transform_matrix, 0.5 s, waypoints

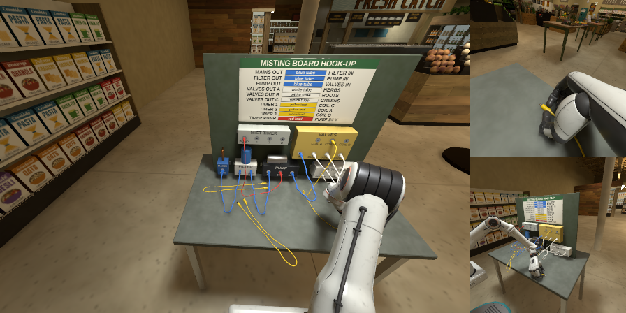R 499 -451 779, 19 -43 -88, -91 -40 0, 2, tips 24 49 155, 26 82 157, 9 62 105, -14 57 93, -30 55 85. Base. Camera 29 159 1584, 80 3 -59, 4 -100 0
matrix: 0.356 -0.915 0.191 0.499 -0.810 -0.403 -0.426 -0.451 0.467 -0.003 -0.884 0.779; gripper: 0.002; thumb: 0.024 0.049 0.155; index: 0.026 0.082 0.157; middle: 0.009 0.062 0.105; ring: -0.014 0.057 0.093; little: -0.030 0.055 0.085
base: 0.000 0.000 0.000

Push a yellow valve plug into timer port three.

matrix: 0.356 -0.915 0.190 0.499 -0.810 -0.403 -0.426 -0.452 0.467 -0.003 -0.884 0.777; gripper: 0.000; thumb: 0.025 0.052 0.153; index: 0.027 0.077 0.155; middle: 0.009 0.062 0.099; ring: -0.014 0.057 0.089; little: -0.029 0.057 0.080
